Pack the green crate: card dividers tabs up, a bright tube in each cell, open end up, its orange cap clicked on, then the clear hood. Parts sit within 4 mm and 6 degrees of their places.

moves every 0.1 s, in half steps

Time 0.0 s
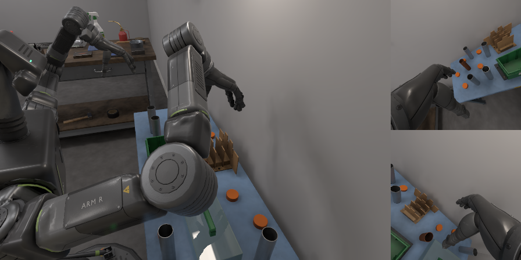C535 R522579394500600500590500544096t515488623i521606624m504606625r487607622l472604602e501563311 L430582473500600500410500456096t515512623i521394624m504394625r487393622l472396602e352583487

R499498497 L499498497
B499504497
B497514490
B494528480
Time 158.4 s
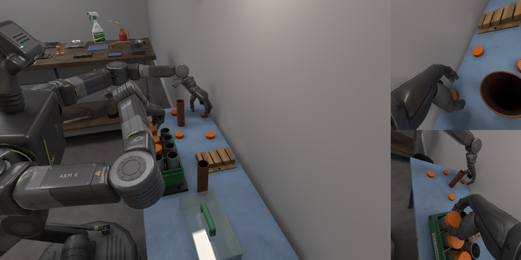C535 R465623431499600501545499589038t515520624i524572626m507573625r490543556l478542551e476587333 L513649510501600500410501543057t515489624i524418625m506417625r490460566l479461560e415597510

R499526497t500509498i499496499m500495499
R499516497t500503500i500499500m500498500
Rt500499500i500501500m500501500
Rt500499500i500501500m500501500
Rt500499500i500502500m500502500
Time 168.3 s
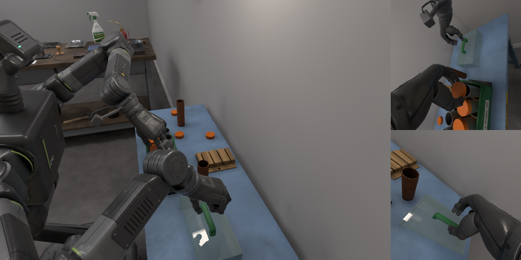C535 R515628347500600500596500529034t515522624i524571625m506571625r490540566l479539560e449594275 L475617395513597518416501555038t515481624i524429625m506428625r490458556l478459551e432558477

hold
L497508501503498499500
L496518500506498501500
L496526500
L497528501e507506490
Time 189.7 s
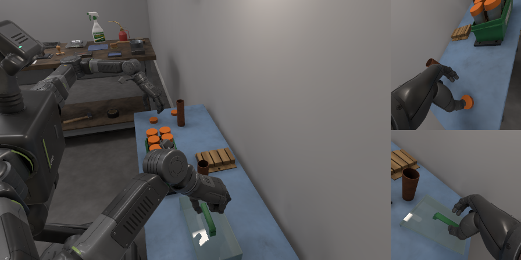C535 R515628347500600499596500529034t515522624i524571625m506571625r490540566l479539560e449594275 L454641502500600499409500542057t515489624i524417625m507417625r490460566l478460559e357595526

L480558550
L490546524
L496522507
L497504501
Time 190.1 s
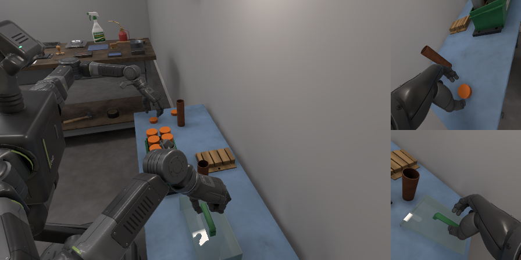C535 R515628347500600499596500529034t515522624i524571625m506571625r490540566l479539560e449594275 L452649507500600500409500542057t515489624i524417625m507417625r490460566l478460559e354596525

L498496499501498498500
hold
hold
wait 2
L500498496
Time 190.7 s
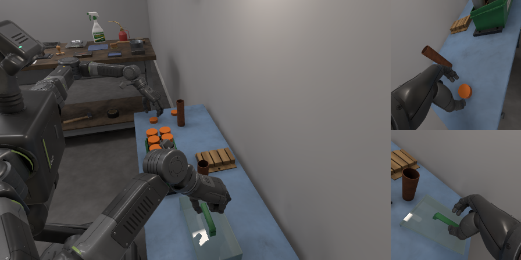C535 R515628347500600499596500529034t515522624i524571625m506571625r490540566l479539560e449594275 L452649507500600500409500542057t515489624i524417625m507417625r490460566l478460559e353596525

hold
L498498495
hold
hold
hold
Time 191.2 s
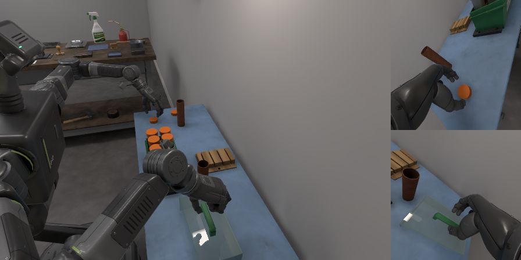C535 R515628347500600499596500529034t515522624i524571625m506571625r490540566l479539560e449594275 L452649506500600500409500542057t515489624i524417625m507417625r490460566l478460559e354596525

L498518499
L498538499502502501500t500497500i500503500m500503500
L498550499t500491500i500508500m500509500
L500544500t500497500i500505500m500505500
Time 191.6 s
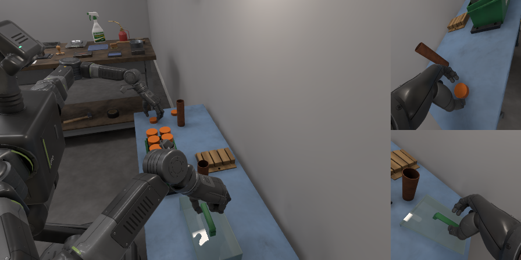C535 R515628347500600499596500529034t515522624i524571625m506571625r490540566l479539560e449594275 L452655506500600501409500542050t515486625i524421626m506421626r490460566l478460559e354597525

L498528499t500495499m500502499r500500499
Lt500499500i500502500m500502500r500499500
Lt500496500i500505500m500505500r500499500
Lt500496500i500505500r500500501
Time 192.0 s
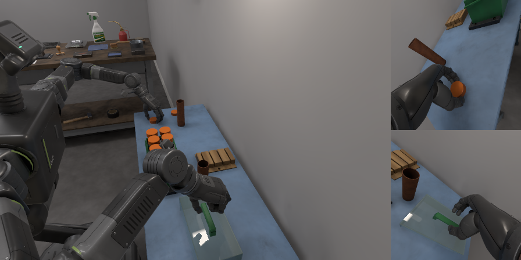C535 R515628347500600499596500529034t515522624i524571625m506571625r490540566l479539560e449594275 L452659506500600501409500542042t515482624i524425626m506425625r490459566l478460559e355597526

Lt500496500i500504500m500504500
Li500501500m500501500r500500499
Lt501492499i499503499m500503499r500500497l501500498
L499482497t501488498i499505499m500505498
L501454494r500500497l501500497
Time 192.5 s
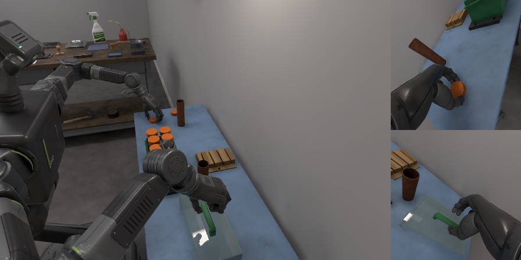C535 R515628347500600499596500529034t515522624i524571625m506571625r490540566l479539560e449594275 L452658506500600501409500542038t515480624i524427625m507427625r490460564l479460558e355597525

L506426478t500488498i500506499m500507498r500500497
L513410455r500500497l500500498
L523412431r500500497l500500498e530480506
L529422414e550472507
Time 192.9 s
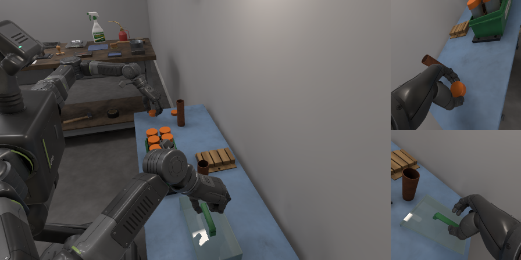C535 R515628347500600499596500529034t515522624i524571625m506571625r490540566l479539560e449594275 L454642498500600501409500542038t515480624i524428625m507427625r490460561l479460555e357595526

L531436400t501488498r500500497l500499498e563470504
L533448396e571468501
L536454391497502501500e580464497
L536454391r499499498l500499498e587460491
